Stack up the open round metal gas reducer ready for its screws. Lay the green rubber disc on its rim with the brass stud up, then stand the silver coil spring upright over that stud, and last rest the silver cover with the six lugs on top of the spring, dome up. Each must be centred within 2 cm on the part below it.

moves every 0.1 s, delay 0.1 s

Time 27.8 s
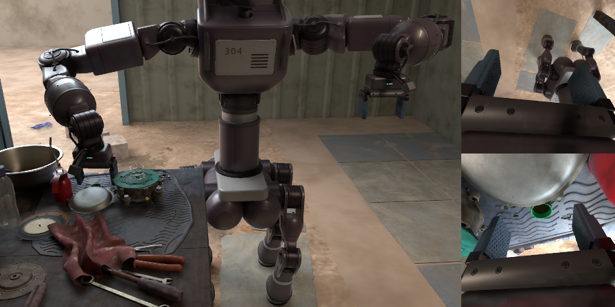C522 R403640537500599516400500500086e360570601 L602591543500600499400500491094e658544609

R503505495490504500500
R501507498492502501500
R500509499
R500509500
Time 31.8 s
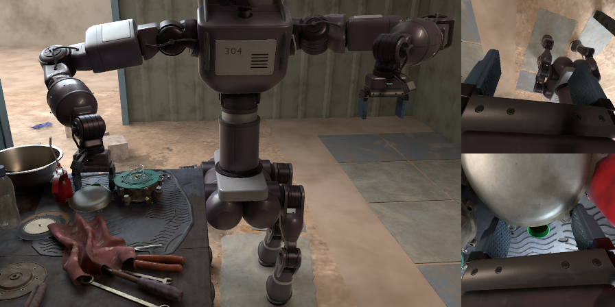C522 R402645534501599490400500491084e358569608 L602591543500600499400500491094e658544609

R500500499500500500460
R500500500500500500460
R500500500500500500460
hold
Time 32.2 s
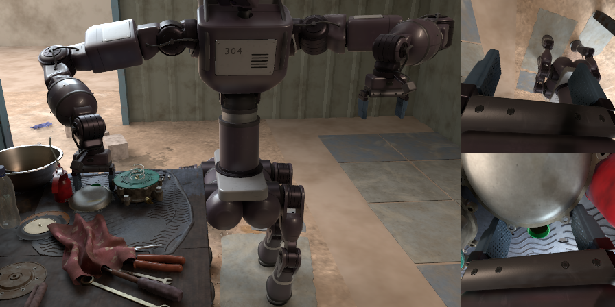C522 R402645534501599490400500491084e358569607 L602591543500600499400500491094e658544609

hold
R500500500500500500460
R500500500500500500490
R500500500500500500490
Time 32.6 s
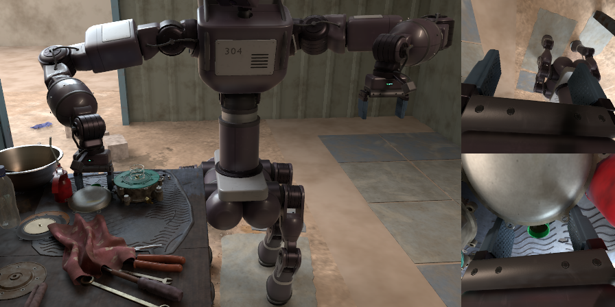C522 R402645534501599490400500491074e358569607 L602591543500600499400500491094e658544609

R500498498499500500490
R500495495497500500500
R501490491493500500500
R502486488490500499500
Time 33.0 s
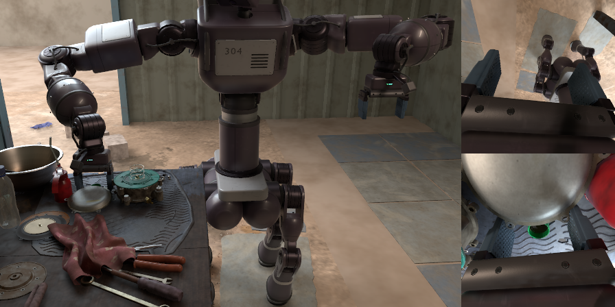C522 R402644533501599488400500491074e358569607 L602591543500600499400500491094e658544609

R502482487489500499500
R502478489491500499500
R501477493494500500500
R501479497
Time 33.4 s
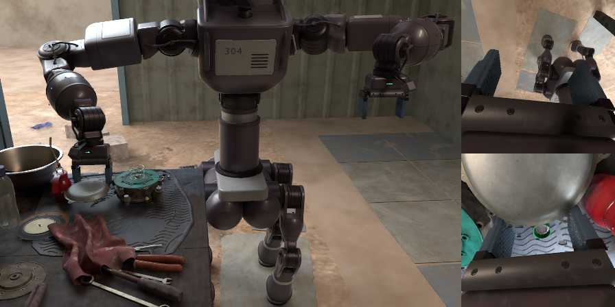C522 R403637528502597475400500491074e357565609 L602591543500600499400500491094e658544609

R500486500499500500500
hold
hold
hold
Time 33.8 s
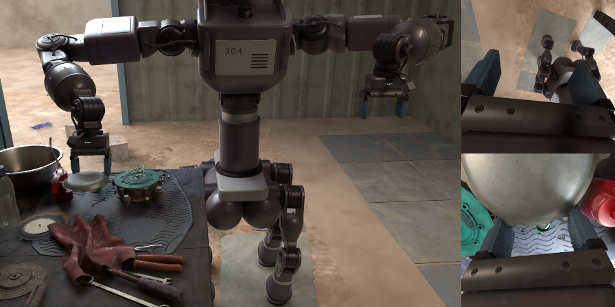C522 R403631528502596473400500491074e356560609 L602591543500600499400500491094e658544609

R504494502
R509488504
R515481507
R520480509
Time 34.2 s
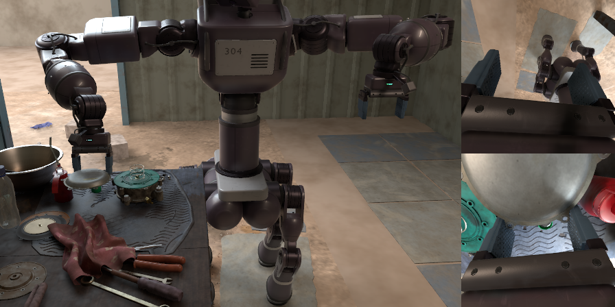C522 R405629528502596472400500491074e356558609 L602591543500600499400500491094e658544609

R524481511
R528485513
R531491514
R533497514
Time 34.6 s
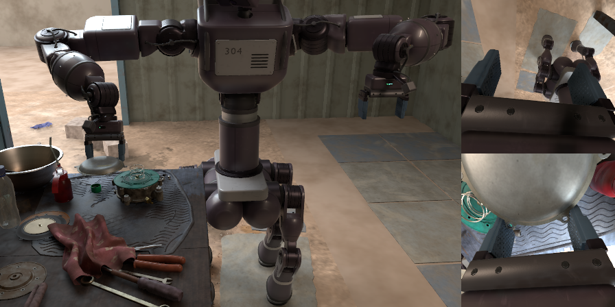C522 R414622533502596473400500491074e356555608 L602591543500600499400500491094e658544609

R533500514
R532502515
R527507513
R520514509
